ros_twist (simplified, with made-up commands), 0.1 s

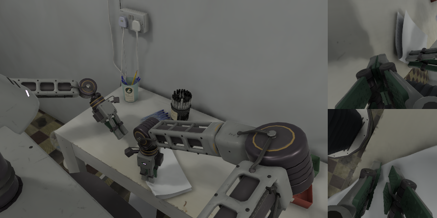R 418 65 19, 1 -1 -100, 95 31 0, 16. L 467 268 71, 7 -73 -68, 7 -68 73, 0. Camera 30 -288 770, 61 47 -63, 63 -77 4

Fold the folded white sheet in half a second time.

right_twist: {linear: {x: 0.014, y: 0.031, z: 0.000}, angular: {x: 0.01, y: -0.03, z: -0.72}}
right_gripper: {position: 0.016}
left_twist: {linear: {x: 0.000, y: 0.000, z: 0.000}, angular: {x: 0.00, y: 0.00, z: 0.00}}
left_gripper: {position: 0.000}
